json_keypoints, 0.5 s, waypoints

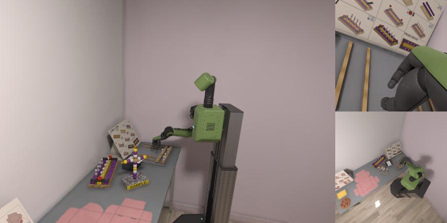R 373 -349 98, 7 -5 -100, 74 -66 9, 9, tips 15 30 124, 15 64 125, 6 43 74, -10 40 66. Base. Camera 461 1315 895, -10 -96 -26, -99 9 6
{"arm": {"points": [364.2, -342.9, 217.9, 362.2, -338.8, 97.1, 383.8, -358.2, 99.6], "thumb": [15.2, 29.7, 124.1], "index": [15.2, 64.3, 125.1], "middle": [6.4, 43.4, 74.4], "ring": [-9.8, 40.3, 65.6]}, "base": [0.0, 0.0, 0.000]}

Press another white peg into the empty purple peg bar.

{"arm": {"points": [289.6, -321.6, 202.4, 278.4, -314.0, 82.3, 303.0, -330.2, 82.6], "thumb": [15.3, 29.5, 124.1], "index": [15.1, 64.0, 125.0], "middle": [5.8, 43.2, 73.7], "ring": [-9.8, 40.6, 65.3]}}
